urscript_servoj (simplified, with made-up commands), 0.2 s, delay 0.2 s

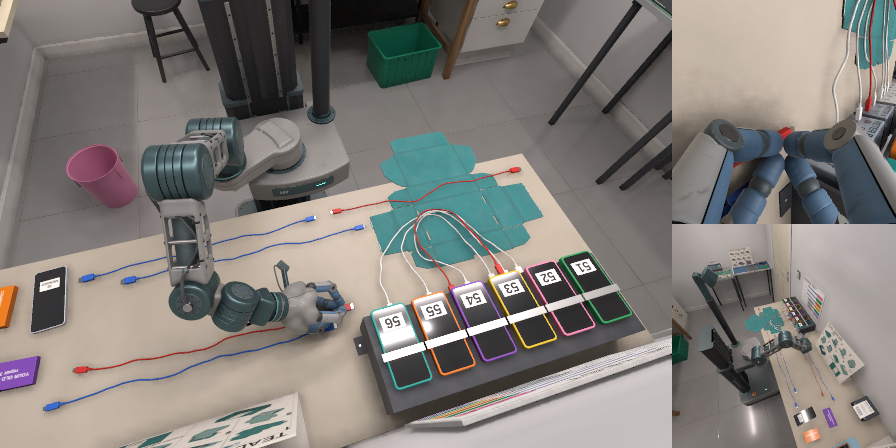R joints 63 -51 46 95 -61 30 -18, 546 29 847, 4 77 -64, 73 41 54, 9, tips 0 -14 156, 13 0 155, 0 13 155, -12 0 155. Torso joints 520. Base. Camera 779 -64 1668, -47 17 -86, 29 96 2
servoj([1.1040, -0.8838, 0.8090, 1.6630, -1.0634, 0.5240, -0.3109])
rq_move(241)
set_thumb([0.000, -0.014, 0.156])
set_index([0.013, 0.000, 0.155])
set_middle([0.000, 0.013, 0.155])
set_ring([-0.012, 0.000, 0.155])
set_torso([0.520])
set_base([0.000, 0.000, 0.0000])

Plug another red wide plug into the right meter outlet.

servoj([1.1034, -0.8840, 0.8135, 1.6628, -1.0590, 0.5215, -0.3156])
rq_move(240)
set_thumb([0.000, -0.014, 0.158])
set_index([0.013, 0.000, 0.157])
set_middle([0.000, 0.013, 0.158])
set_ring([-0.012, 0.000, 0.158])
set_base([0.000, 0.000, -0.0003])
